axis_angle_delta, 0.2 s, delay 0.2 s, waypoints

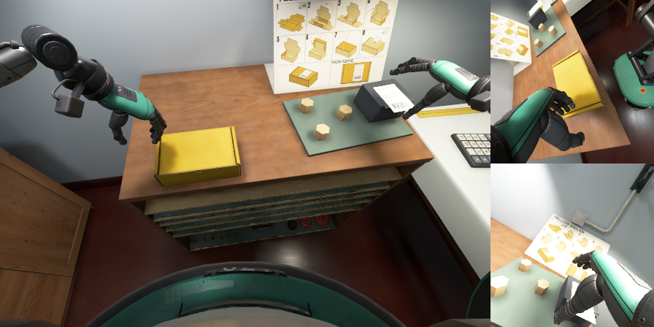R 535 -400 999, 40 32 -86, 86 20 47, 96, tips 15 -12 123, 21 106 124, 4 106 125, -12 107 121, -28 105 102. L 412 251 967, -10 30 -95, -36 88 32, 51, tips 15 -14 124, 21 -80 125, 4 -80 125, -12 -80 122, -27 -83 109. Base. Head 0 54. Camera 96 0 1358, 53 0 -85, 0 -100 0

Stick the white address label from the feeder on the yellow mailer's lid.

right position: 1.2 -7.3 -0.5; rotation: -0.53 -0.73 -0.42 13.7; gripper: 9.6; thumb: -0.1 -0.1 0.0; index: 0.0 0.0 0.1; middle: 0.0 -0.1 0.1; ring: 0.0 0.0 0.0; little: 0.0 0.0 0.0
left position: 0.2 2.0 0.0; rotation: 0.10 0.16 -0.98 8.4; thumb: 0.0 0.0 0.1; index: 0.0 0.0 0.0; middle: 0.0 0.0 0.0; ring: 0.0 0.0 0.0; little: 0.0 0.0 0.0
base: 0.0 0.0 0.0
